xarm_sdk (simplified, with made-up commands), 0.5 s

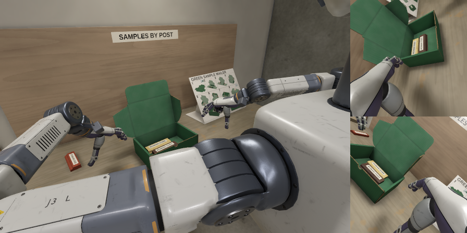R 525 -32 149, 22 18 -96, 77 57 29, 96, tips 15 -12 123, 23 106 124, 6 107 125, -10 40 66, -21 39 60. L 479 429 121, 0 0 -100, -74 67 0, 96, tips 15 37 106, 21 -130 107, 4 -130 108, -12 -131 105, -31 -125 83. Base. Camera -99 332 508, 87 -25 -43, -29 -96 -5
right.set_servo_cartesian([524.5, -31.5, 148.8, 163.4, -0.7, 126.9])
right.set_gripper_position(850)
right.move_thumb(14.9, -12.2, 122.9)
right.move_index(23.4, 106.0, 124.2)
right.move_middle(6.4, 106.7, 125.3)
right.move_ring(-9.8, 39.7, 66.2)
right.move_little(-21.3, 38.6, 59.6)
left.set_servo_cartesian([479.0, 428.6, 121.4, -179.8, 0.1, -132.1])
left.set_gripper_position(850)
left.move_thumb(15.3, 36.7, 106.3)
left.move_index(20.9, -129.5, 106.7)
left.move_middle(3.7, -130.3, 108.3)
left.move_ring(-12.2, -130.6, 104.7)
left.move_little(-30.7, -124.9, 83.3)
base.move(0.0, 0.0, 0.0)

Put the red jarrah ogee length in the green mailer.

right.set_servo_cartesian([524.7, -31.8, 148.7, 163.5, -0.6, 126.9])
right.move_thumb(15.0, -11.6, 123.1)
right.move_index(23.3, 106.7, 123.5)
right.move_middle(5.8, 107.2, 125.6)
right.move_ring(-9.7, 39.9, 66.0)
right.move_little(-21.1, 38.6, 59.4)
left.set_servo_cartesian([512.4, 502.6, 114.0, -179.8, 0.1, -108.5])
left.move_thumb(15.4, 36.9, 106.3)
left.move_index(20.9, -129.6, 107.4)
left.move_middle(3.7, -129.6, 108.9)
left.move_ring(-12.1, -130.6, 104.7)
left.move_little(-30.6, -124.9, 83.2)
base.move(0.0, -0.2, 0.0)
